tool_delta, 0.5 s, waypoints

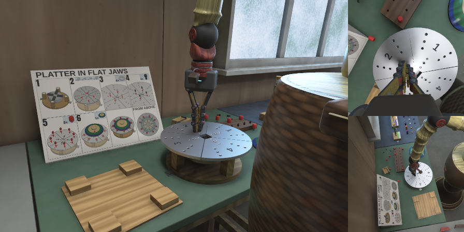R 88 268 711, 1 100 -1, 94 -1 -34, 0. Camera 1202, 1 32 95, 100 -3 0

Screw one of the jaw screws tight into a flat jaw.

R501496499501500573501
